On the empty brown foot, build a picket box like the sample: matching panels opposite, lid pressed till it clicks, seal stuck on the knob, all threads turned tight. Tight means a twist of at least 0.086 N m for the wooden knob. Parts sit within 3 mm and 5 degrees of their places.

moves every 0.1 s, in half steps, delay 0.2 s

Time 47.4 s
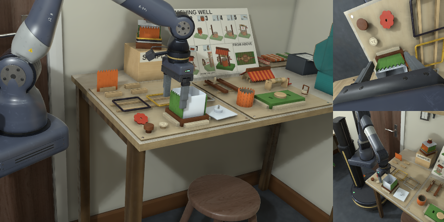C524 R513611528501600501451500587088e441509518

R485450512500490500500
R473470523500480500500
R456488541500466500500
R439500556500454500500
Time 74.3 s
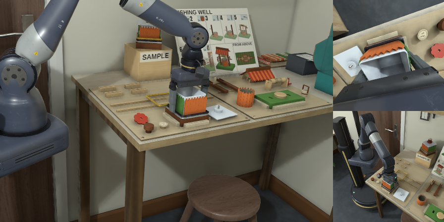C524 R524620534500600500413500451101e454517522

hold
hold
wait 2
R500484500
R500466500
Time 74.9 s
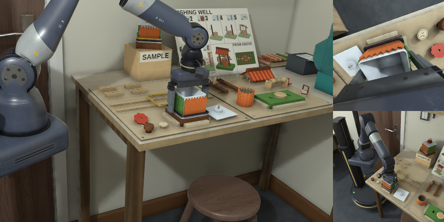C524 R524620534500600500413500451110e454517522

R500442500
R498424499
R498422503
R494438510
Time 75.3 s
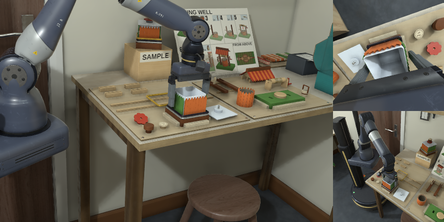C524 R524611535500600500413500451110e449514521

R483466527
R473488547
R460514567
R452532581
